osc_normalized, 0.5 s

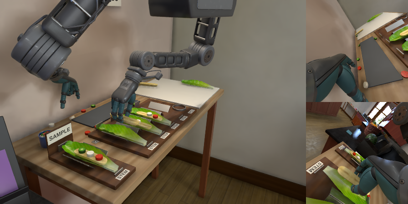R 149 182 101, 14 3 -99, -15 99 1, 27, tips 16 26 124, 23 67 125, 6 67 124, -10 42 59. L 445 206 95, 0 0 -100, -39 92 0, 71, tips 15 11 123, 15 -105 124, 6 -43 75, -10 -40 66. Base. Camera -430 745 479, 57 -73 -37, -78 -62 2

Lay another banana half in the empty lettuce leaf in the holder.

[0.012, 0.032, -0.251, -0.001, 0.000, -0.063, 0.75, 0.000, 0.000, 0.000, 0.000, 0.000, 0.000, 0.000, 0.000, 0.000, 0.000, 0.000, 0.000, 0.000, 0.000, 0.000, 0.000, 0.000, 0.000, 0.38, 0.003, -0.137, 0.006, -0.001, 0.133, 0.005, 0.000, 0.000, 0.000, 0.000, 0.000, 0.000, 0.000, 0.000, 0.000]
